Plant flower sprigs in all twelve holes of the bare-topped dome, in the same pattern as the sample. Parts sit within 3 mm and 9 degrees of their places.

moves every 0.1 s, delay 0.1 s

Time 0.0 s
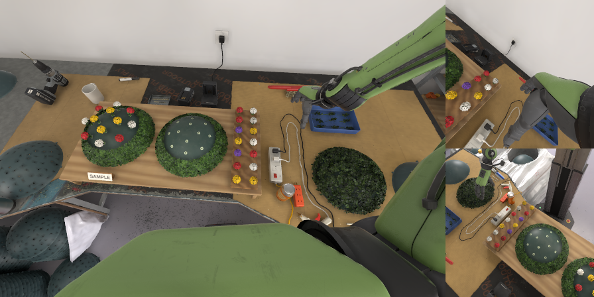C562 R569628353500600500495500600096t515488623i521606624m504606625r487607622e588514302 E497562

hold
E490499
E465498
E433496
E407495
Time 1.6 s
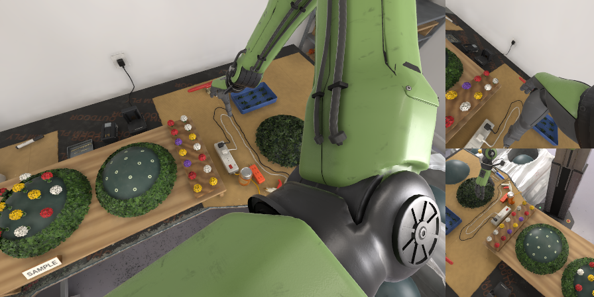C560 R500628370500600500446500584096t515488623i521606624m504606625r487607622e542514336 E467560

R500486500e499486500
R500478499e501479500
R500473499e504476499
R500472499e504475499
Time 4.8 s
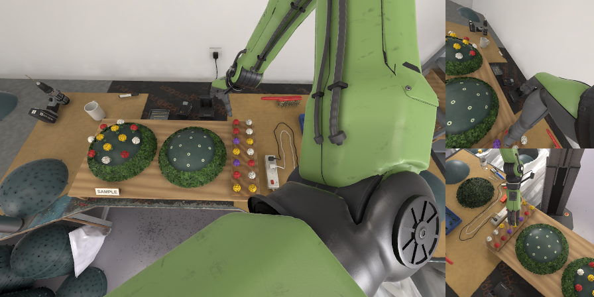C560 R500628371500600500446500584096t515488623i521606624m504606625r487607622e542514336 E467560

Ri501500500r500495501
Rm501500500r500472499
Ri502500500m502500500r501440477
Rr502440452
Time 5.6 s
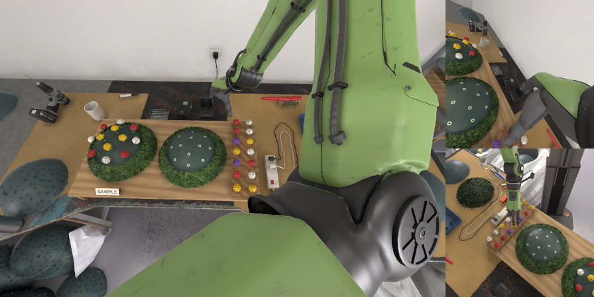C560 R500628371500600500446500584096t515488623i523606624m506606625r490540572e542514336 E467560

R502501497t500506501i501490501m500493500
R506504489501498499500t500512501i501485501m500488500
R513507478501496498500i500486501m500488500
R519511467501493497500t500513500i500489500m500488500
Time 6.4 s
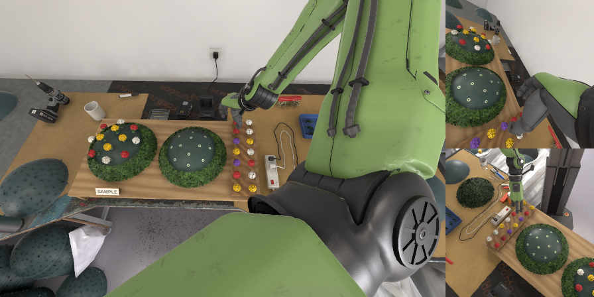C560 R509633356504600501437502578063t515507624i524583626m506587625r490540566e561522335 E467560

R518513473500491506500t500503500i500496500m500495500
R513509481504494508500t500503500m500496500
R510508484507497507500t500501500i500498500m500499500
R510511480509499502500t501509499i500495499m500495499r500500498
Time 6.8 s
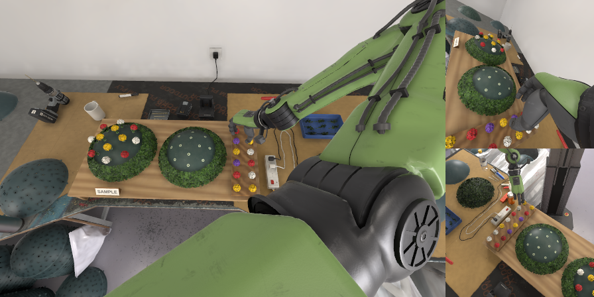C560 R518640341497600503427496569045t515516624i524575626m506577625r490540566e590541322 E467560

R513516474508499497500t500501500i500499500m500499500r501500500
R515521469507498493500i500501500
R518526466505496492500r500500501
R519531466503494492500m500501500
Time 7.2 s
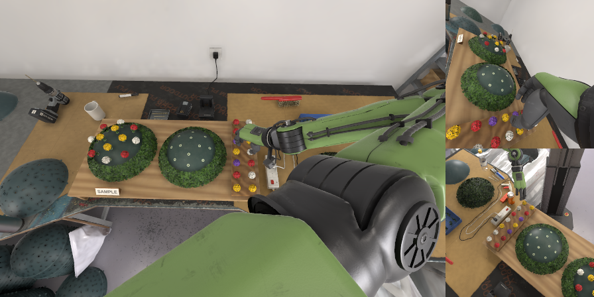C560 R524646332499599514426490566039t515520624i524573625m506574625r490540566e607565300 E467560

R519536467502492493500
R517542470503490496500
R515545474505490499500
R513547479508491501500
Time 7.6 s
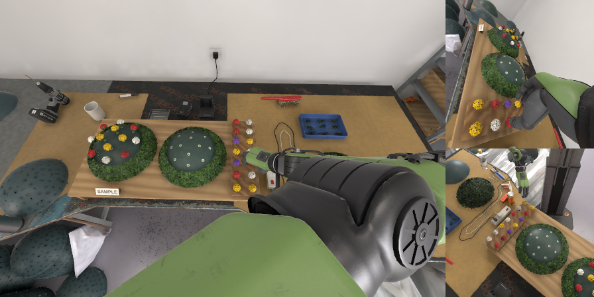C560 R532661318506598519418494557041t515518624i524575625m506575625r490540566e611583273 E467560

R511546484510493502500
R507543489511496502500
R503538493510499500500
R500529496507501499500
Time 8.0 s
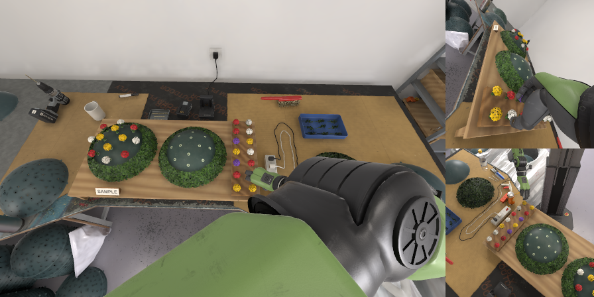C560 R536681312501594533413485547041t515518624i524575625m506575625r490540566e604598247 E467560

R499518498504501499500
R500508500
hold
hold
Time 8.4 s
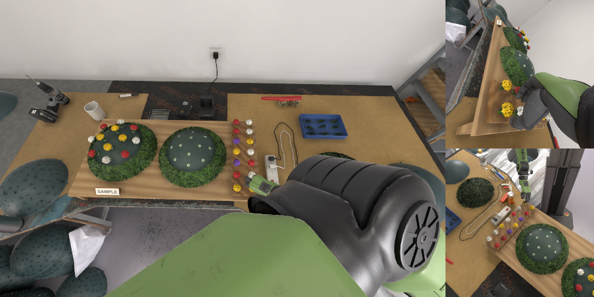C560 R536689311503592540414482547041t515518624i524575625m506575625r490540566e596605239 E467560

hold
hold
R497505498500502500500
R495511498500503500500
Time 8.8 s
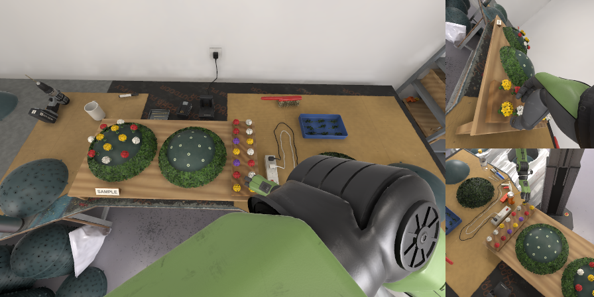C560 R536689311503592540414482547041t515518624i524575625m506575625r490540566e596605239 E467560

R496515498500504500500
R498516499500503500500t500504500i500496500m500496500
R500513500500502500500t500512500i500488500m500488500
R500508501t500512500i500488500m500488500
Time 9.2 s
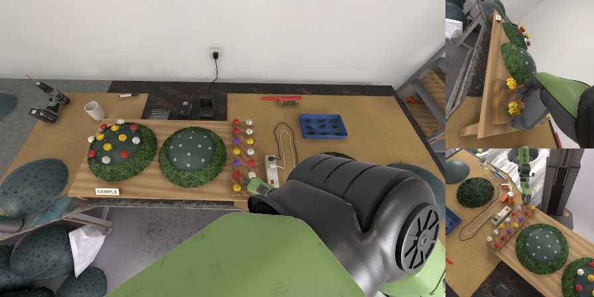C560 R535694310505592540416482551041t515518624i524575625m506575625r490540566e591610236 E467560

R500504500500501500500t500510500i500494500m500495500
Rt500499500m500499500
Rt501500499i500499499m500499499r500500499
hold
